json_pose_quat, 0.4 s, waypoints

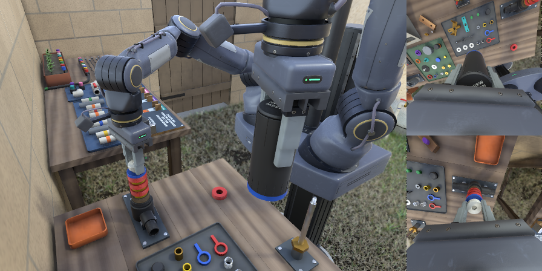R 598 -5 179, 0 0 -100, 25 -97 0, 31. L 469 294 371, 0 0 -100, -38 -93 0, 57. Base. Camera 694 496 556, -42 -74 -52, -87 49 0
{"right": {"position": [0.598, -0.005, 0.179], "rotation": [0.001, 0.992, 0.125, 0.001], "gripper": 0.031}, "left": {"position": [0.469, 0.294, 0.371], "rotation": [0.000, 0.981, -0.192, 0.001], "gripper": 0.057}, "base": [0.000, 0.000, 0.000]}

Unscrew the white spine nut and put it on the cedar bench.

{"right": {"rotation": [0.001, 0.949, 0.315, 0.001], "gripper": 0.043}, "left": {"gripper": 0.047}}
